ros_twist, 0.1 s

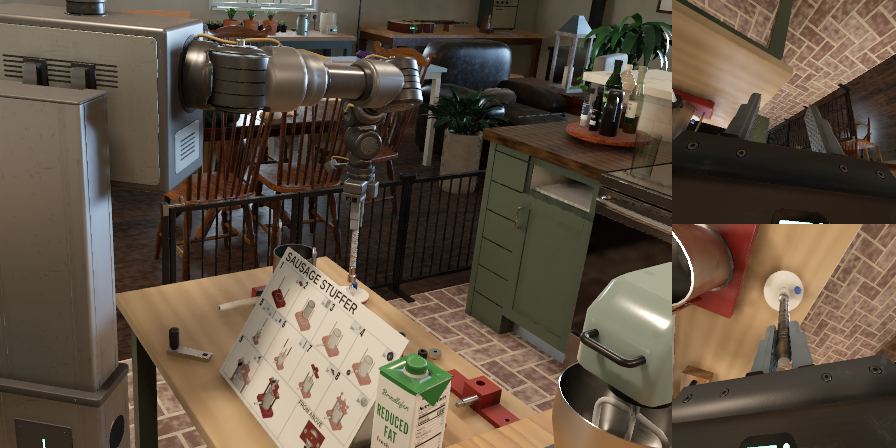R 556 -427 213, 0 -1 -100, 98 -18 0, 15. L 298 185 175, 43 -25 -87, 50 87 0, 56. Base. Camera -1120 -611 852, 92 13 -36, 16 -98 7

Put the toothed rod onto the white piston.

right_twist: {linear: {x: -0.006, y: 0.006, z: -0.026}, angular: {x: 0.00, y: 0.00, z: 0.00}}
right_gripper: {position: 0.000}
left_twist: {linear: {x: 0.000, y: 0.000, z: 0.000}, angular: {x: 0.00, y: 0.00, z: 0.00}}
left_gripper: {position: 0.056}
cmd_vel: {linear: {x: 0.000, y: 0.000}, angular: {z: 0.00}}
